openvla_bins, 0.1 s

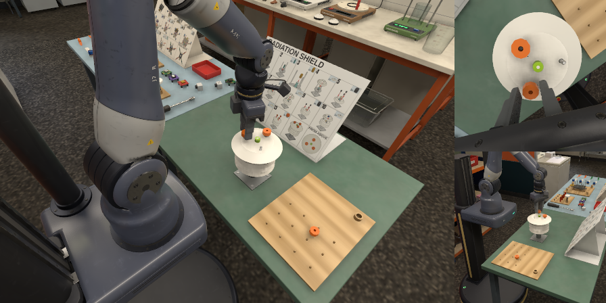R 53 -58 696, -1 69 72, 25 70 -67, 31. Base. Camera 644, 2 -69 -72

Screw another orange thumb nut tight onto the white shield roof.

128 128 128 128 128 128 44 128 128 128
